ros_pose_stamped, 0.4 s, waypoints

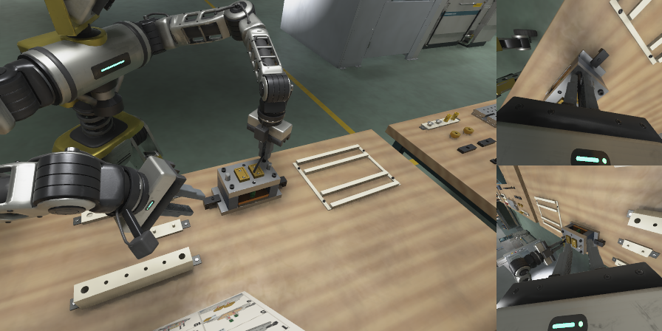R 499 -212 237, 30 64 -71, -30 -64 -71, 28. L 523 100 129, 0 2 -100, 98 -20 0, 9. Base. Camera 696 -438 627, -27 66 -70, 89 45 8
right_pose: {position: {x: 0.4994, y: -0.2119, z: 0.2375}, orientation: {x: -0.903, y: 0.199, z: -0.085, w: 0.372}}
right_gripper: {position: 0.0277}
left_pose: {position: {x: 0.5233, y: 0.1001, z: 0.1286}, orientation: {x: -0.773, y: -0.634, z: -0.007, w: 0.008}}
left_gripper: {position: 0.0088}
base: {forward: 0.0000, left: 0.0000, turn_left: 0.000}

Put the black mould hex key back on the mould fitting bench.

right_pose: {position: {x: 0.4996, y: -0.1890, z: 0.2322}, orientation: {x: -0.889, y: 0.194, z: -0.090, w: 0.404}}
right_gripper: {position: 0.0254}
left_pose: {position: {x: 0.5233, y: 0.1001, z: 0.1266}, orientation: {x: -0.746, y: -0.665, z: -0.009, w: 0.009}}
left_gripper: {position: 0.0000}
base: {forward: -0.0001, left: 0.0000, turn_left: 0.000}
